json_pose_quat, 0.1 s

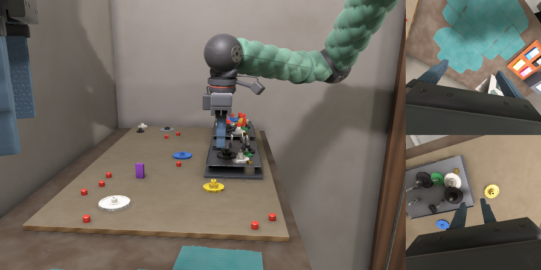R 365 -471 914, 0 -1 -100, 42 91 0, 32. L 740 -13 1093, 0 0 -100, 0 100 0, 110. Base. Camera 693 296 1153, -33 -91 -26, -94 34 0
{"right": {"position": [0.365, -0.471, 0.914], "rotation": [0.003, 0.215, 0.977, -0.003], "gripper": 0.032}, "left": {"position": [0.740, -0.013, 1.093], "rotation": [0.001, 0.000, -1.000, -0.001], "gripper": 0.110}, "base": [0.000, 0.000, 0.000]}

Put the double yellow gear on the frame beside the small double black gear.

{"right": {"position": [0.391, -0.439, 0.897], "rotation": [0.003, 0.215, 0.977, -0.001]}}
